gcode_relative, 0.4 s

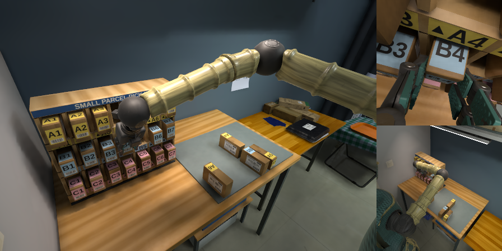R 901 124 223, 53 -16 -83, -29 -96 0, 42. Base. Camera 393 433 649, 51 -69 -51, -79 -61 4

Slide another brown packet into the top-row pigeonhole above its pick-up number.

G91 G1 X0.0 Y0.0 Z0.0 A0.0 B0.0 C0.5 S57.0
